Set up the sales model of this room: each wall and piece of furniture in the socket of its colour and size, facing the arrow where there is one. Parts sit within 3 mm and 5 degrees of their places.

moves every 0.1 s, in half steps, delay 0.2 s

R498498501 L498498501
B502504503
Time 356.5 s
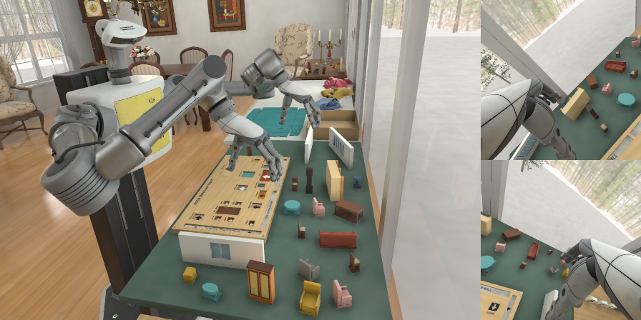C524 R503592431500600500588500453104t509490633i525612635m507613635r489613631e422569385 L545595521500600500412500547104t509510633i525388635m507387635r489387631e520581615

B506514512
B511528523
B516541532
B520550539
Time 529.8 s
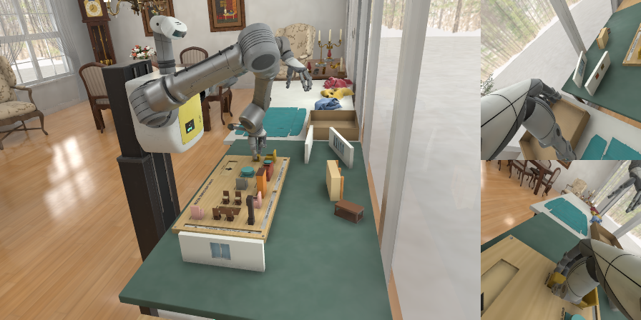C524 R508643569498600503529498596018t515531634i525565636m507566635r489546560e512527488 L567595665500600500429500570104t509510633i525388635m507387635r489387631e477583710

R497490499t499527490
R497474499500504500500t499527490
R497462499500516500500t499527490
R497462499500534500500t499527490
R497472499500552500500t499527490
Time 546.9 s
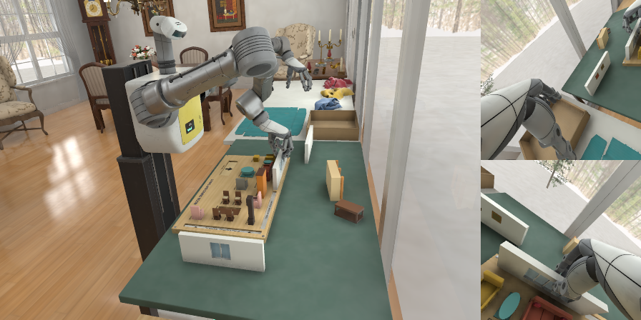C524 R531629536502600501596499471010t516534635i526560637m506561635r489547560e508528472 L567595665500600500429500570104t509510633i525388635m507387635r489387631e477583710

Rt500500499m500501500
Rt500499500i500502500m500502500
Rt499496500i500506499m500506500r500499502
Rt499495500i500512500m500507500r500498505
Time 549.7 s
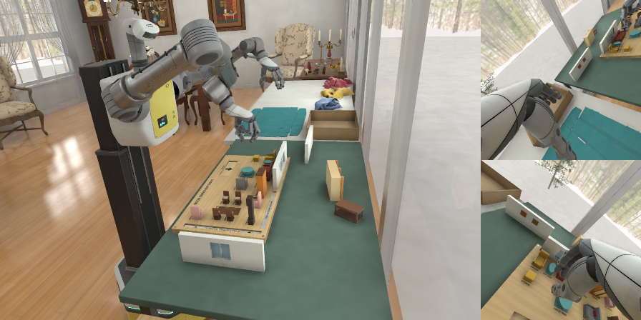C524 R500619559501600501596499471023t515531635i526570635m507569635r489543571e472522493 L536595688500600500429500570104t509510633i525388635m507387635r489387631e445583733

hold
hold
hold
hold
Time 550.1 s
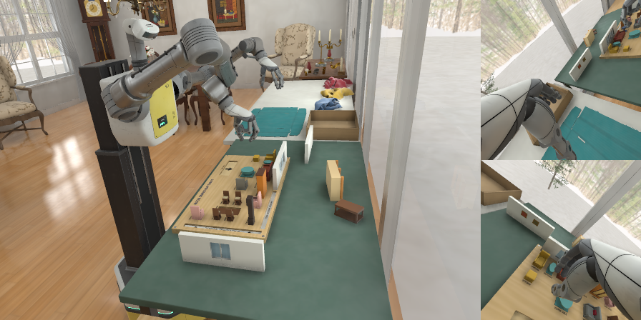C524 R500619559501600501596499472023t515531635i526570635m507569635r489543571e472521493 L535595689500600500429500570104t509510633i525388635m506387635r489387631e445583733

R511498488
R530500476500498500500t500497500i500503500m500504500
R559500456500496500500t499494500i500507500m500507500
R583500439500494500500t499491499i500509500m500510500
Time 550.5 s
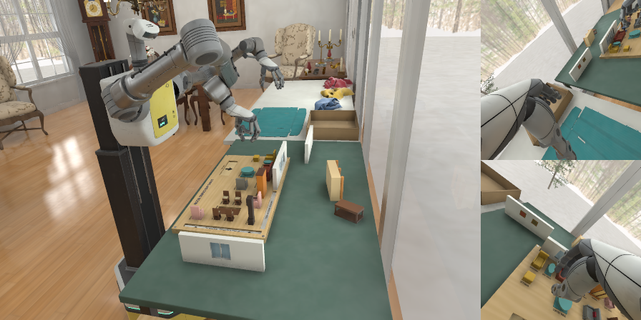C524 R503619557501600501596499472024t515530635i526571635m507570635r489543571e471522491 L535595689500600500429500570104t509510633i525388635m507387635r489387631e445583733

R601502428500494500500i500507500
R608500423500492500500e482524449
R611500420500492500500e487526458
R611500420499494498500e493532466
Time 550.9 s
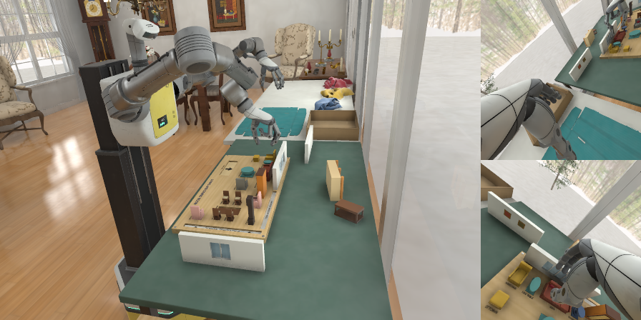C524 R526619541500600500597500478042t514522634i526580635m507580635r489543571e467526479 L535595689500600500429500570104t509510633i525388635m507387635r489387631e445583733

R609500421499494498500e503540476
R609500421501492497500e507542483
R611500422501492497500
R610502423499494498500
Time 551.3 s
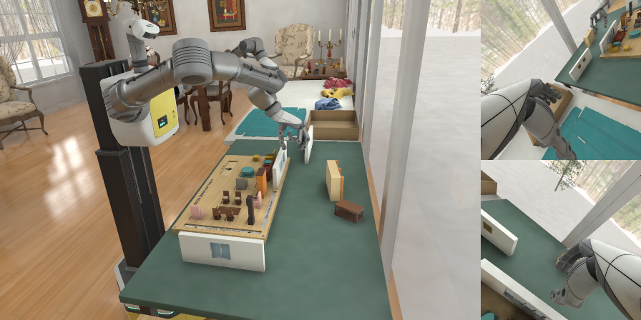C524 R547620527499600500598501482042t514522634i526580635m507580635r489543571e467534473 L535595689500600500429500570104t509510633i525388635m507387635r489387631e445583733

R601510430499494498500
R587520438
R556526459501496496500
R527528479
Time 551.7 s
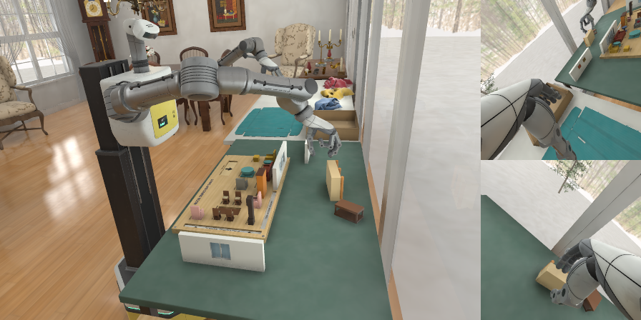C524 R571623510499600500599501486042t514522634i526580635m507580635r489543571e472546474 L535595689500600500429500570104t509510633i525388635m507387635r489387631e445583733

R509518495
hold
hold
R497498499500500500500
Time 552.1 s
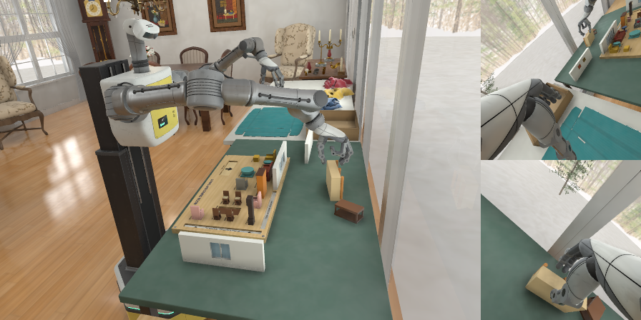C524 R573626509500600500599500487042t514522634i526580635m507580635r489543571e473551474 L535595689500600500429500570104t509510633i525388635m506387635r489387631e445583733

hold
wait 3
R496496499
R496496501
hold
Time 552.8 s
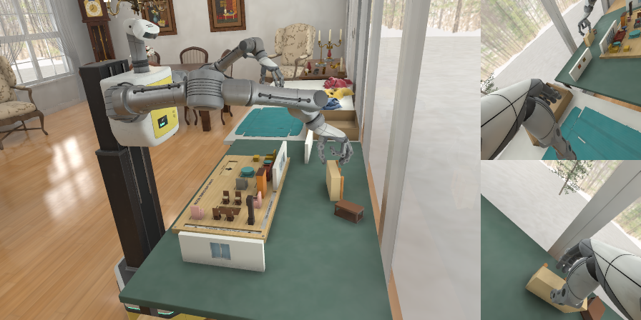C524 R573626509500600500599500487042t514522634i526580635m507580635r489543571e473551474 L535595689500600500429500570104t509510633i525388635m507387635r489387631e445583733

hold
hold
R497512497
R497524497
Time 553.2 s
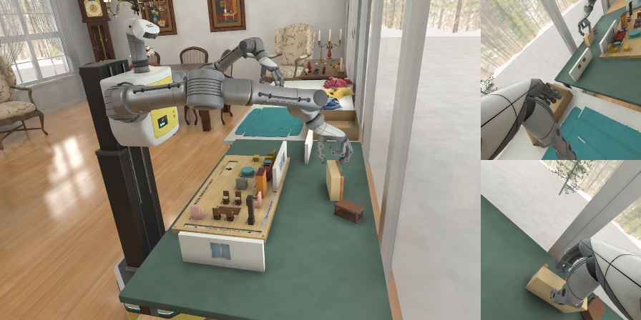C524 R573626509500600500599500487042t514522634i526580635m507580635r489543571e473551474 L535595689500600500429500570104t509510633i525388635m507387635r489387631e445583733

R497530497
R497526497
R495516497
R496504499
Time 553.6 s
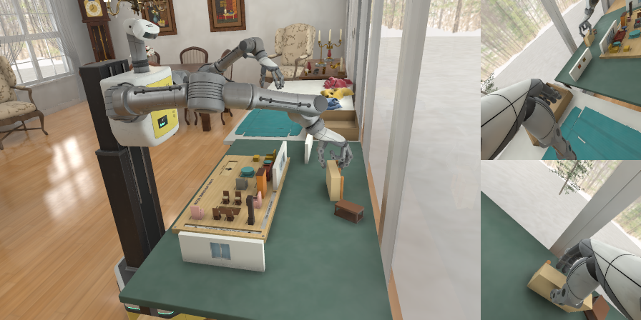C524 R573633509500600500599500487042t514522634i526580635m507580635r489543571e474554474 L535595689500600500429500570104t509510633i525388635m507387635r489387631e445583733

hold
hold
Rt500503501i500496500m500496500
Rt501504501i500495500m500495500
Rt501504500i500495500m500495500
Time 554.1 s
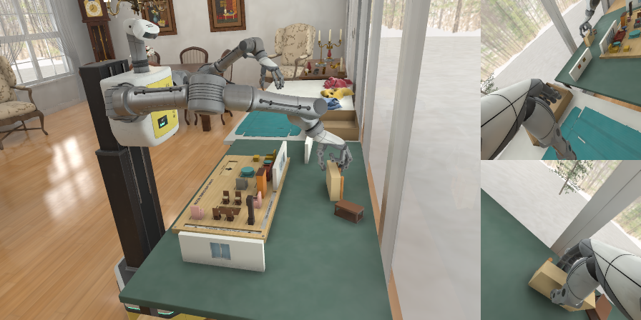C524 R573633509500600500599500487041t514522634i526579635m507579635r489543571e474554474 L535595689500600500429500570104t509510633i525388635m507387635r489387631e445583733

R497498499t501505500i500495500m500495500
Rt501505500i500495500m500495500
Ri500495500m500495500
Rt500501500i500499500m500499500
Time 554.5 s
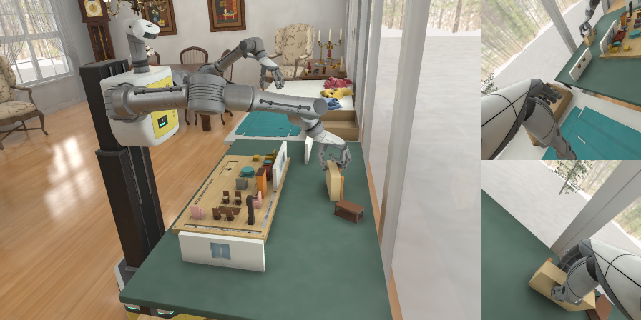C524 R573633509500600500599500487028t515528635i526572636m507572636r489543571e474554474 L535595689500600500429500570104t509510633i525388635m507387635r489387631e445583733

Rt501511497i499495498m500495498r500500499
Rt502522493i498490497m499491496r500500497
Rt503529490i498486496m499486494
R497488499t502527491r500500497
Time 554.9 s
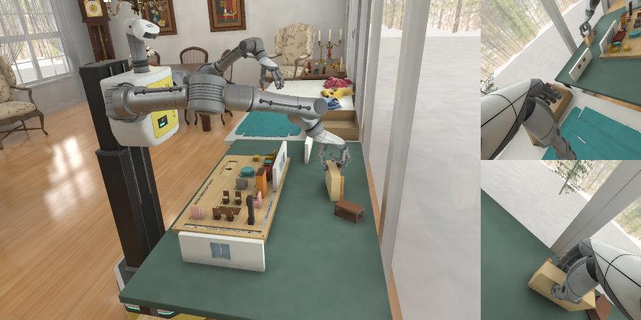C524 R573633509500600500599500487025t515530634i526571635m507571635r489543570e474554474 L535595689500600500429500570104t509510633i525388635m507387635r489387631e445583733

R496472499t502527491i498485496r500500497
R483450507t502527491r500500497
R460430519500502500500t502528490r500500497
R435420533498504501500t502528490r500501497
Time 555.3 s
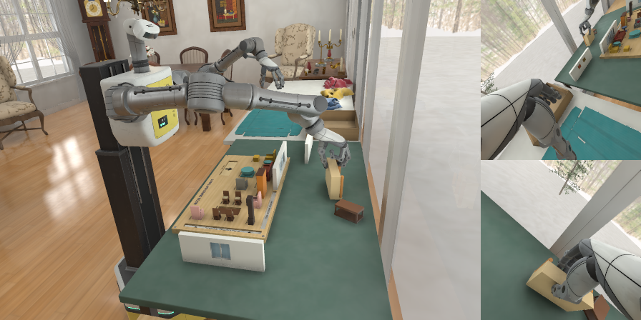C524 R572628510500600500599500487024t515530634i525570635m507571635r489543566e473551474 L535595689500600500429500570104t509510633i525388635m507387635r489387631e445583733

R412422547498504501500t502528490r500501497
R398426556498504501500t502528490r500501497e465416496
R394430557496504501500t502527490r500501498e465418503
R397432558496504501500t502527490e468428506
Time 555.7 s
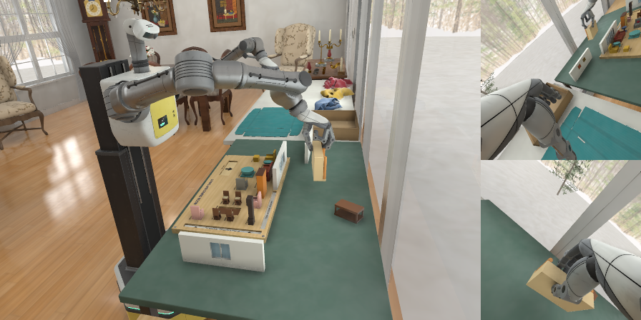C524 R553610520501600499599499484024t515530634i525571636m507571635r489545562e465534471 L535595689500600500429500570104t509510633i525388635m507387635r489387631e445583733

R398436556499504503500t502527490r500502499e471438509
R398450556499504503500t502527490e475446514
R395472559497504503500t502527490e486456523
R394498562497504503500t502527491e499466530
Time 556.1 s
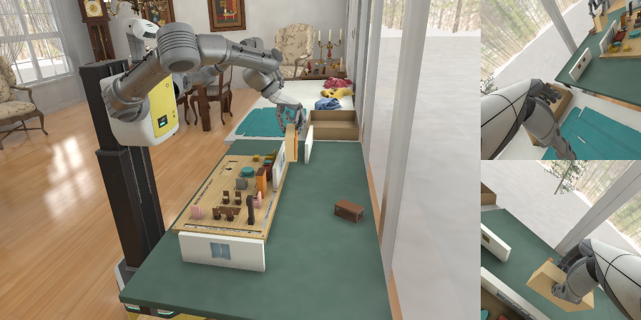C524 R534600531501600498598498481024t515530634i525571636m507571635r489546561e458519472 L535595689500600500429500570104t509510633i525388635m507387635r489387631e445583733

R395522559497504503500t502527491e512476536
R393540560497504503500t501527491e524484547
R393548560497504503500t501527490e534492560
R389552561497504503500t501527490e545498574
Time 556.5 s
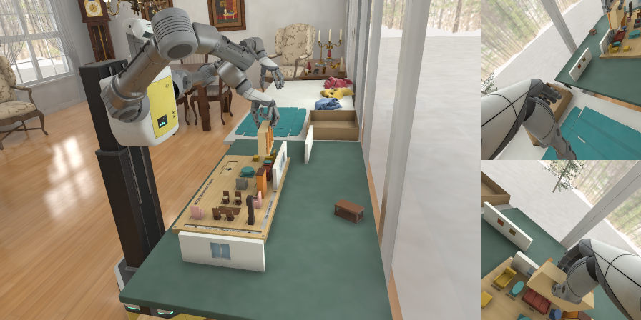C524 R512603544501600496598498479024t515530634i525571636m507571635r489547560e459513479 L535595689500600500429500570104t509510633i525388635m507387635r489387631e445583733

R389554561498504501500t501527491e553504588
R395558559498504501500t501527491e560514601
R406562553497504503500t501527491e560530609
R427558540t501527491
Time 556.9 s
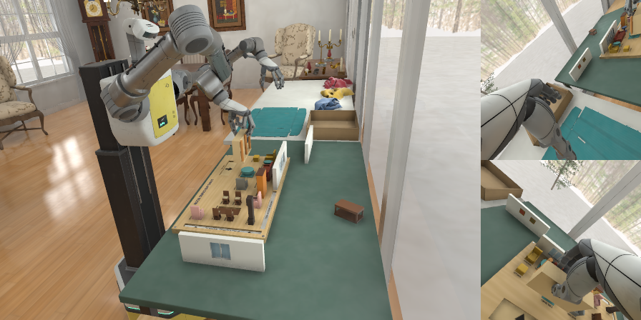C524 R487617558500600494597498475024t515530634i525571636m507571635r489547560e469513497 L535595689500600500429500570104t509510633i525388635m507387635r489387631e445583733

R459548522t501527491
R481530506500500500500t501527491
R491512499t501527491
Rt501527490
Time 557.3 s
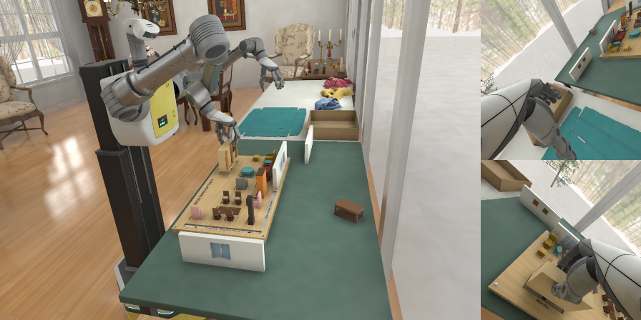C524 R480626562500600493597498474024t515530634i525570636m507571635r489547560e477521511 L535595689500600500429500570104t509510633i525388635m507387635r489387631e445583733

Rt501527490
Rt501527491
R499498503496500501500t500527491
R500498506492500501500t500527491
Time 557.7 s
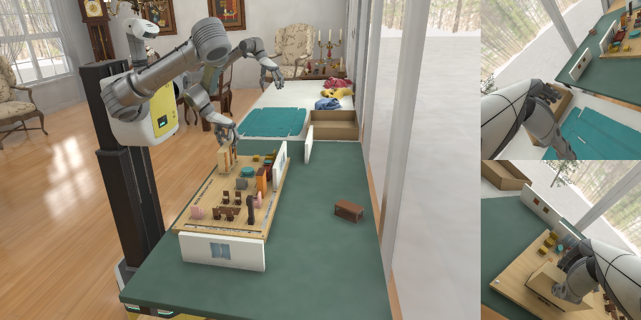C524 R479626563500600493597499474024t515530634i525571636m507571635r489547560e478521511 L535595689500600500429500570104t509510633i525388635m507387635r489387631e445583733

R498500507490500501500t500527491
R497502505494500500500t500527490
R498504501t500527490
R499508498t500527490
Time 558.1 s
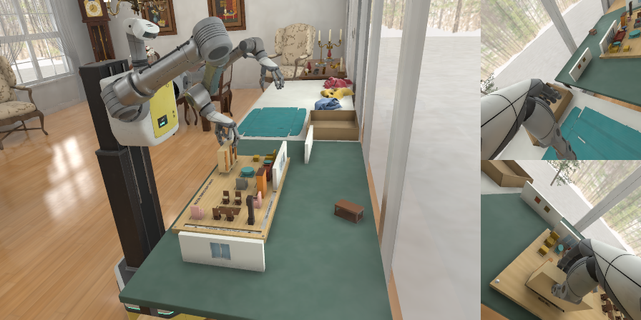C524 R480627564499599488597498474024t515530634i525570636m507571635r489547560e478521516 L535595689500600500429500570104t509510633i525388635m507387635r489387631e445583733

R497508497t500527491
R497506499t500527491
R498502501502500499500t500527491
R497502499506500498500t500527490
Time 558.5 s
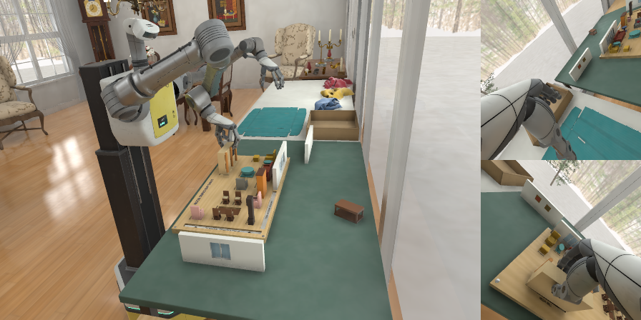C524 R480629564499599488597498474024t515530634i525570636m507571635r489547560e479523517 L535595689500600500429500570104t509510633i525388635m507387635r489387631e445583733

R496504493508500498500t500527490
R495504491508500498500t500527490
Rt499527491
Rt499527491
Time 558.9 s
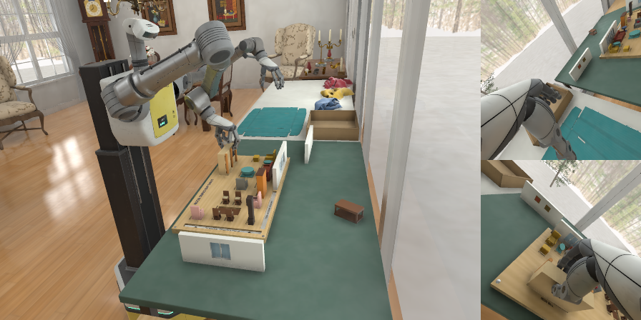C524 R479630563501600493597498474024t515530634i525571636m507571635r489547560e479524514 L535595689500600500429500570104t509510633i525388635m507387635r489387631e445583733

Rt499527491
R497498499t499527491i499486495
R497498499t499527491
Rt499527490
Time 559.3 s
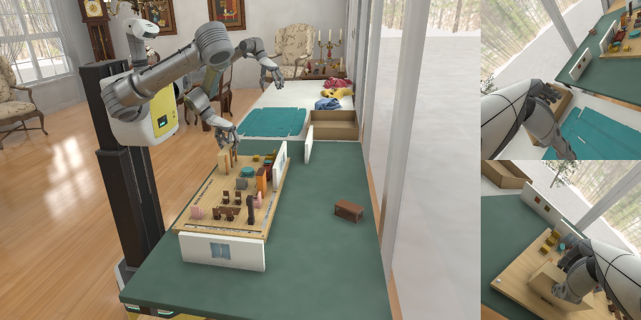C524 R479630563501600493597498474024t515530634i526570635m507571635r489547560e479524513 L535595689500600500429500570104t509510633i525388635m507387635r489387631e445583733

Rt499527491
Rt499527491
R497498499t499527491
Rt499527491
Rt499527491
Rt499527491
Rt499518495i498491498m500492497
R498500501t500504499i500498499m500498499
Rt500499500i500501500m500501500
R498500501500502500500
Ri500501500m500501500
Rt500500499i500501500m500501500
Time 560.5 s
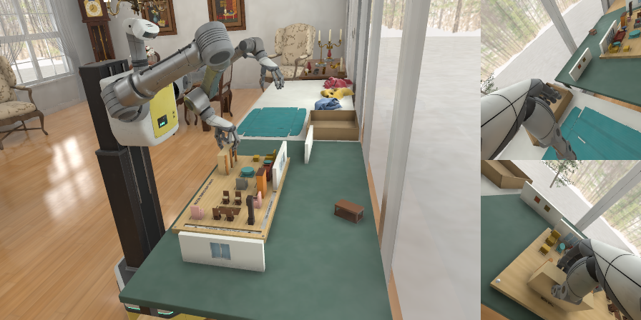C524 R479630563500600493596498474028t515528634i526572635m507572635r489547560e480524514 L535595689500600500429500570104t509510633i525388635m507387635r489387631e445583733

Rt500497500i500504500m500504500
Rt499495500i500505500m500505500r500498504
R497494499r500499506
R497480499500498500500t500498500r500499506
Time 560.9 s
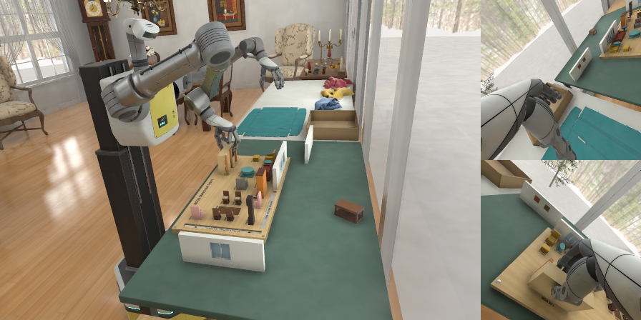C524 R479630563500600493596498473033t515526634i526575635m507575635r489547561e480524514 L535595689500600500429500570104t509510633i525388635m507387635r489387631e445583733

R500464500r500499506
R509450501i499500500r500498505
R523448507
R554460516502500499500
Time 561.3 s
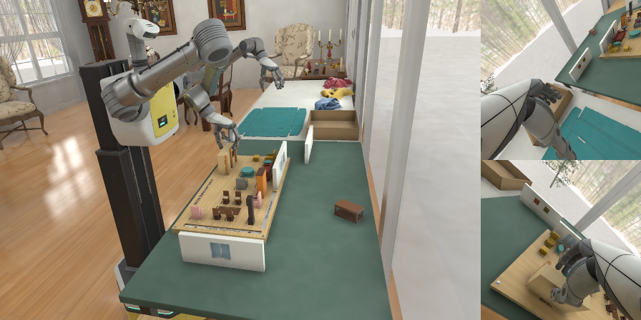C524 R480625563500600493597498474038t514523634i526577635m507578635r489544569e476519511 L535595689500600500429500570104t509510633i525388635m506387635r489387631e445583733

R583478524
R605492531504502501500
R614502535
R617508536e521532520
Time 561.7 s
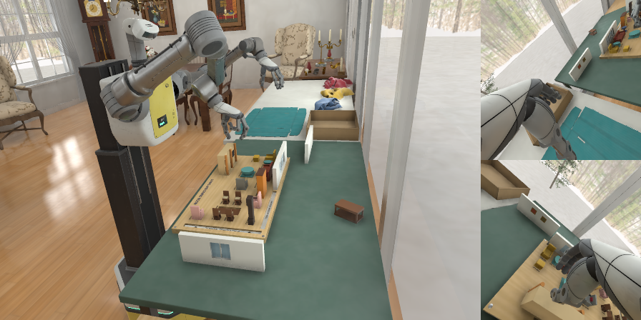C524 R497618569500600494596499473038t514523634i525577635m507578635r489543571e475518507 L535595689500600500429500570104t509510633i525388635m507387635r489387631e445583733

R617508538504500499500
R617506538
R617506536505500496500
R617508536
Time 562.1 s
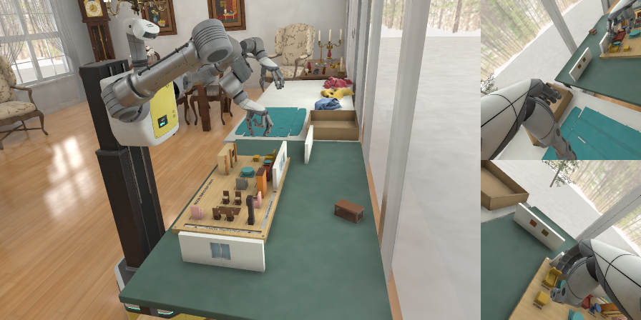C524 R519619576499600495596500473038t514523634i525577635m507578635r489543571e480526512 L535595689500600500429500570104t509510633i525388635m507387635r489387631e445583733

R617508536503500497500
R617510538504500499500
R615510537505500496500
R605514533
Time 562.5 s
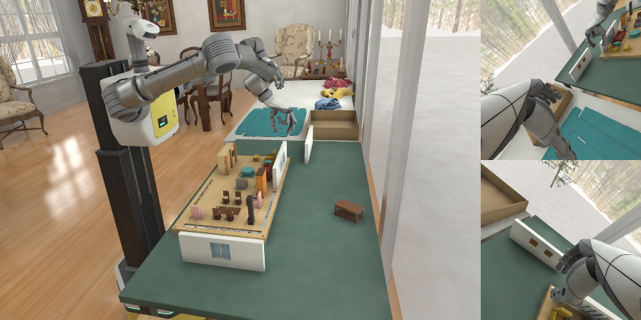C524 R545621584498600497596501473038t514523634i525577635m507578635r489543571e485537521 L535595689500600500429500570104t509510633i525388635m507387635r489387631e445583733

R591518529503500497500
R559522521
R530520509
R509512503
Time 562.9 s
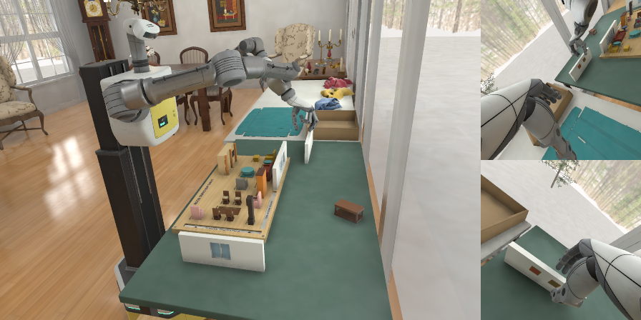C524 R567625591498600499596502472038t514523634i525577635m507578635r489543571e488550534 L535595689500600500429500570104t509510633i525388635m507387635r489387631e445583733

hold
R497500499
hold
R497504499t500502500i500498500m500497500
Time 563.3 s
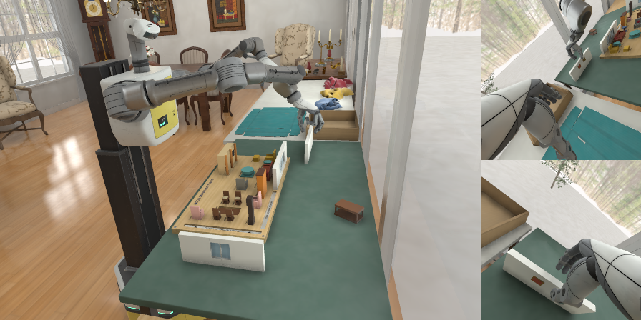C524 R569626592499600499596501473038t514523634i525577635m507578635r489543571e488552535 L535595689500600500429500570104t509510633i525388635m507387635r489387631e445583733

R496514499t500501500i500499500m500499500
R495524497t501509499i500496500m500496499r500500499
R495530497501502497500t500501500i500499500m500498500r500500501
R497526497t500501500i500499500r500500501
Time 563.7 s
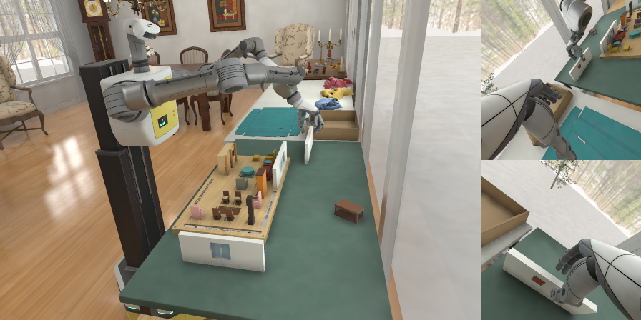C524 R569629592499600499596500473034t515526634i525576635m507576635r489543571e489554535 L535595689500600500429500570104t509510633i525388635m507387635r489387631e445583733

R497514499t500509498i500494499m500494499r500500499
Rt500500501i500499500m499500500r499500500
Ri500501500m500502500r500500501
Rt499495501r500500501
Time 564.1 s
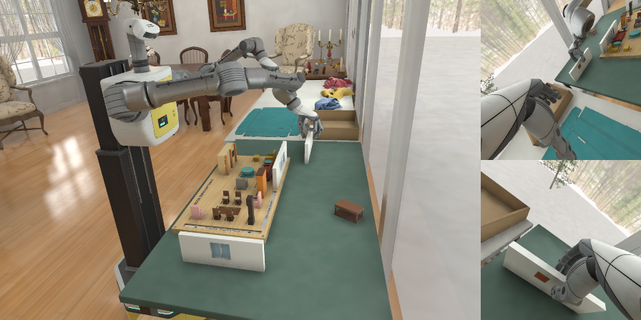C524 R569634592500600500596500472023t516532633i525571635m507571635r489543571e489556536 L535595689500600500429500570104t509510633i525388635m506387635r489387631e445583733

Rm500501500
hold
R497496497
hold
R497498497
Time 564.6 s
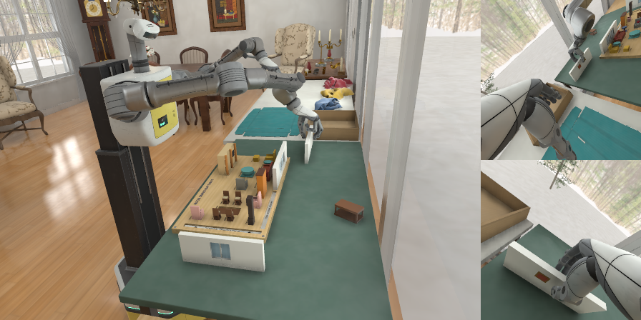C524 R569633592500600500596500472031t515527634i525574635m507574635r489543572e489556535 L535595689500600500429500570104t509510633i525388635m507387635r489387631e445583733

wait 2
Rt500501500
Rt501504500i500497500m500496500
Rt501505500i500496500
Ri500496500m500496500
Rt501503500i500496500m500496500
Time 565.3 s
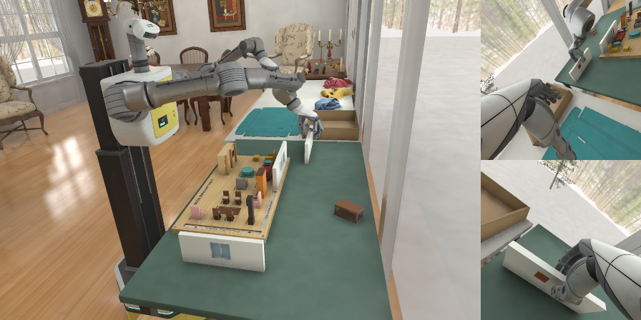C524 R569633591500600500596500472025t515530634i525572635m507571635r489543572e489556535 L535595689500600500429500570104t509510633i525388635m507387635r489387631e445583733

Rt500503500i500496500m500496500
Rt501503500i500496500m500496500
Rt501503500i500496500m500496500
Rt501503500i500496500m500496500
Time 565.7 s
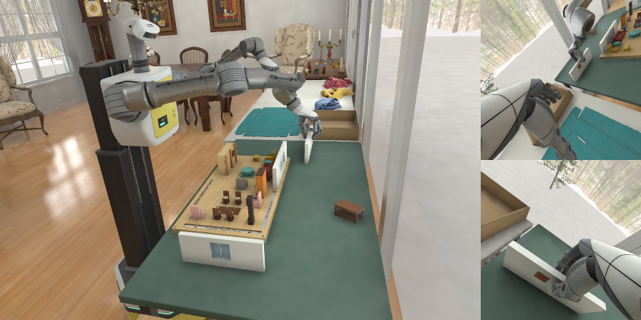C524 R569633591500600500596500472016t516534634i525567635m506567635r489543572e489556535 L535595689500600500429500570104t509510633i525388635m507387635r489387631e445583733

Rt501503500i500496500m500496500
Rt500499500i500495500m501500500
Rt500506498i500497499m500497499r500500499
Rt502517494i499493497m500493496r500500497
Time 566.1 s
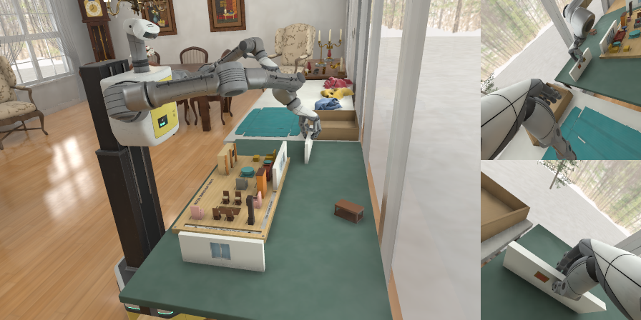C524 R569633591500600500596500472012t516536634i526563636m507563636r489543572e489556535 L535595689500600500429500570104t509510633i525388635m507387635r489387631e445583733

Rt503528489i498490495m499488494r500500497
Rt503527489i497488495m499488494r500500497
R497484497t503526489r500500497
R496468495t502526490r500500497
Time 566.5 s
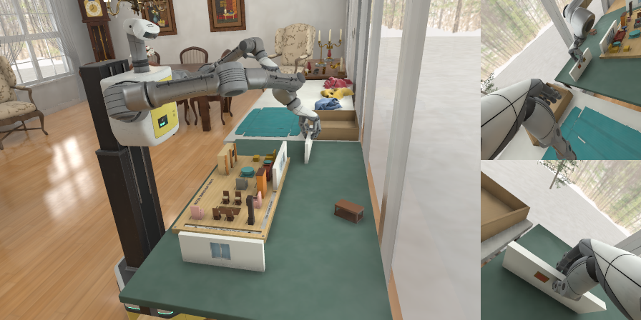C524 R569634591500600500596500472009t517538633i526562635m507563635r489543568e489556535 L535595689500600500429500570104t509510633i525388635m507387635r489387631e445583733

R485442480500506500500t502525490i498487495r500500497
R469416457500514500500t502525490r500501497
R456400436500520500500t502525490r500501497
R448400422500524500500t502525490r500501497
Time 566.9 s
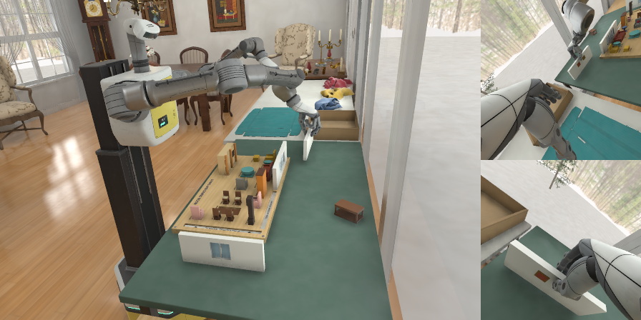C524 R566623587501600500594499467008t517538633i525563635m507563635r489544564e488547530 L535595689500600500429500570104t509510633i525388635m507387635r489387631e445583733

R445408419500526500500t502525490
R448418422501524502500t502525490r500501498
R445440419499526503500t502525490
R440466410499528503500t502525490r500502499
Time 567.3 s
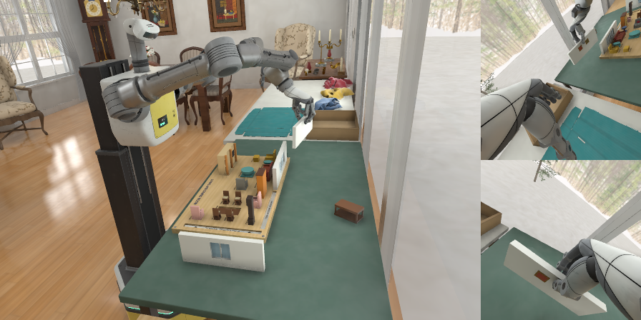C524 R556604571502600501587499451008t517538633i525563635m507563635r489545561e482530515 L535595689500600500429500570104t509510633i525388635m506387635r489387631e445583733

R434486399499530503500t502525490
R429492390499534503500t502525490
R423494386498536501500t502525490e461470431
R421496387498538501500t501525490e459474431
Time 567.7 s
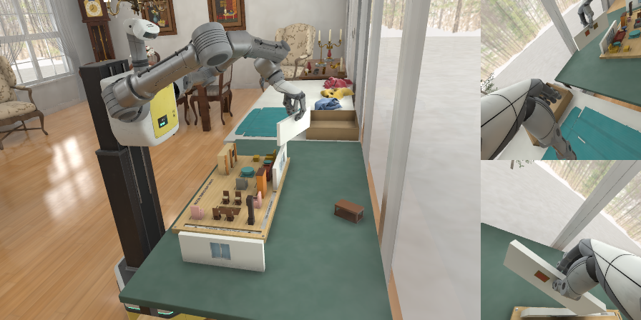C524 R543600551501600500575499434008t517538633i525563635m507563635r489547560e475522499 L535595689500600500429500570104t509510633i525388635m506387635r489387631e445583733

R421494385499538503500t501525490e456480428
R423494384499536503500t501525490e451486427
R423496384499536503500t501525490e448490429
R423496386499538503500t501525490e444492430
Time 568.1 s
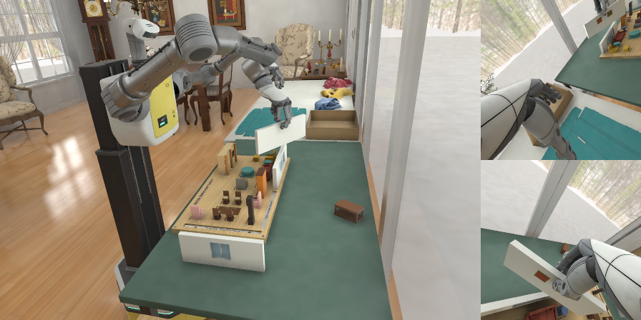C524 R529599530502600500557499418008t517538633i525563635m507563635r489547560e464517483 L535595689500600500429500570104t509510633i525388635m506387635r489387631e445583733

R423496384499538503500t501525490e440496431
R423496384499536503500t501525490e436500430
R423498384499536503500t501525490e429502430
R423498386499536503500t501525490e429506437
